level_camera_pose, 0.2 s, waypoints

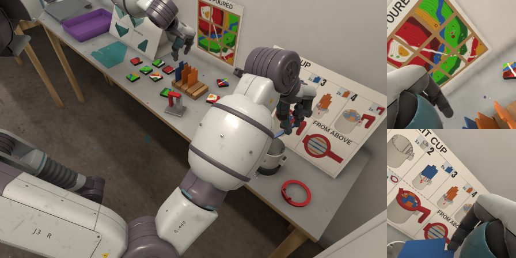R 278 509 449, 18 96 -20, 81 -3 59, 8, tips 21 39 153, 23 78 155, 9 56 79. L -52 586 922, -17 98 13, -63 -1 -78, 26, tips 21 -26 153, 22 -90 155, 9 -54 93. Base. Camera 746, 0 76 65, 100 0 0
R569627362518596480581497559008t500500500i500500500m500500500 L487646481483598513437499422026t500500500i500500500m500500500 B500500500

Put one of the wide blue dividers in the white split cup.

R569626365527593476573496568000t501510498i501490498 L487646480
